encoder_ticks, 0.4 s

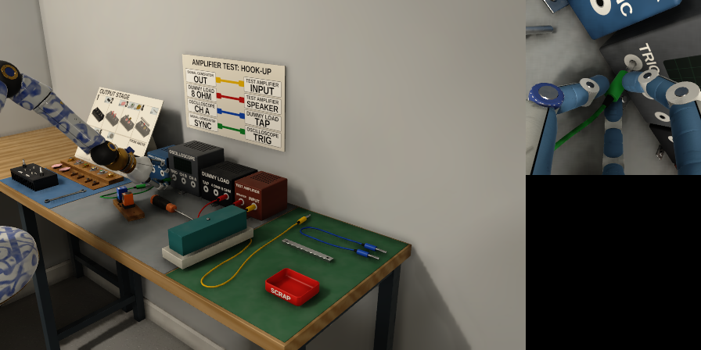R joints -55 52 -38 106 -17 -25 107, 662 255 42, 78 22 -59, 52 -76 40, 14, tips 0 -13 146, 16 9 146, -12 7 145. Torso joints 531. Base. Camera 110 -1204 631, 51 79 -35, 84 -55 -1
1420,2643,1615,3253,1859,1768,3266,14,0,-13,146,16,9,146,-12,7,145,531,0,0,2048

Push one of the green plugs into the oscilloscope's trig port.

1421,2643,1617,3249,1857,1772,3267,0,0,-7,143,6,3,142,-4,2,141,531,0,0,2048
